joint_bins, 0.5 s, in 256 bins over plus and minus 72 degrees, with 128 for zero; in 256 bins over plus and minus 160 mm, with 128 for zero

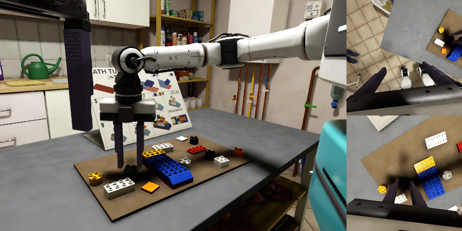R joints 81 42 -89 91 -97 86 -60, 503 -219 45, 0 0 -100, -95 -32 0, 38. L joints 113 29 -95 100 -70 92 -110, 429 99 234, 0 0 -100, 0 -100 0, 128. Torso joints 342. Base. Camera 236 251 318, 30 -92 -26, -95 -32 3

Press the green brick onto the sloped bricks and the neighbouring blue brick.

127 128 128 128 128 127 129 0 128 128 128 128 128 128 128 255 128 128 128 128
